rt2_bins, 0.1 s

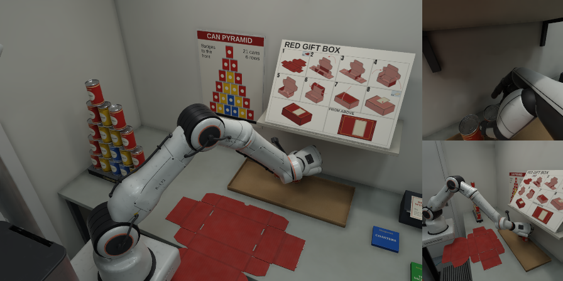R 772 -335 123, 57 40 -72, 69 -71 15, 41, tips 22 23 177, 22 110 178, 9 62 105, -14 57 94, -30 55 85. Base. Camera -332 -517 1011, 72 38 -58, 42 -90 -6

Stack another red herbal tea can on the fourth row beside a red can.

0 128 126 122 128 128 131 177 128 128 128 128 128 128 128 128 128 128 128 128 128 128 128 128 128 128
